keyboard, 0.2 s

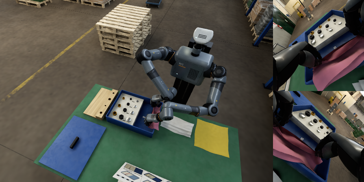R 188 1047 740, 0 100 0, -96 0 27, 0, tips 17 43 124, 25 58 124, 6 53 126, -13 49 121. L 141 1047 578, 0 100 0, 96 0 -28, 0, tips 17 -47 123, 25 -61 124, 6 -61 124, -13 -56 121. Base. Camera 1985, 2 76 65, 100 -3 0

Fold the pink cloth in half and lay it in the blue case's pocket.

R> a3 f11 w2 L> a3 f12 w1
